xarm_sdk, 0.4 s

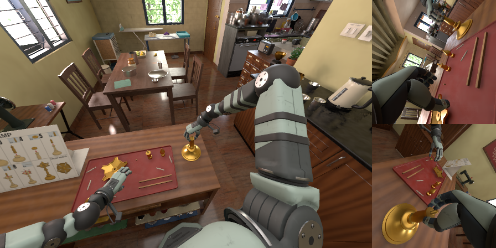R 483 -262 998, 1 0 -100, 32 95 0, 20, tips 12 22 104, 20 54 105, 5 55 105, -8 35 47. L 446 111 951, 41 -10 -91, -63 69 -36, 52, tips 13 -7 105, 18 -72 105, 3 -72 105, -10 -72 102. Base. Head -27 46. Camera 125 -37 1548, 62 -32 -72, -46 -89 0
right.set_servo_cartesian([483.2, -261.8, 997.6, 179.8, 0.5, 161.5])
right.set_gripper_position(209)
right.move_thumb(12.3, 22.4, 104.0)
right.move_index(20.4, 54.4, 104.9)
right.move_middle(4.7, 55.3, 104.6)
right.move_ring(-8.4, 34.9, 47.4)
left.set_servo_cartesian([446.4, 111.5, 951.1, -158.6, 12.5, -132.4])
left.set_gripper_position(551)
left.move_thumb(12.6, -6.8, 104.7)
left.move_index(17.8, -71.7, 105.1)
left.move_middle(3.5, -71.6, 105.3)
left.move_ring(-10.4, -72.5, 102.2)
base.move(0.0, 0.0, 0.0)
head.move(-27.5, 45.8)

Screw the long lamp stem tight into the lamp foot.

right.set_servo_cartesian([483.0, -262.0, 995.0, 179.8, 0.4, 110.7])
right.set_gripper_position(49)
right.move_thumb(16.6, 50.6, 92.9)
right.move_index(17.9, 40.1, 100.0)
right.move_middle(4.4, 40.8, 98.5)
right.move_ring(-8.4, 35.5, 46.8)
left.set_servo_cartesian([447.1, 111.6, 950.9, -158.6, 12.4, -132.4])
left.set_gripper_position(552)
left.move_thumb(12.7, -6.6, 104.7)
left.move_index(17.7, -71.9, 105.1)
left.move_middle(3.4, -72.0, 105.3)
left.move_ring(-10.5, -72.9, 102.1)
